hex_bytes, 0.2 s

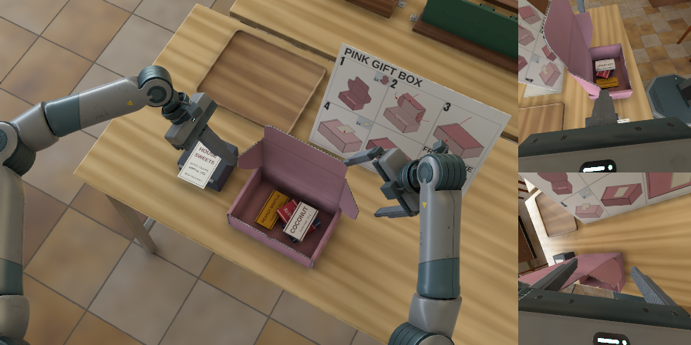R 202 1277 513, -43 87 24, 57 47 -68, 128. L -101 1302 597, 56 77 -31, -48 0 -88, 0. Base. Camera 1486, -2 92 40, 100 3 0

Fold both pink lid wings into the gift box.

71E7608788047E7944000800800800800800800FFF800800800
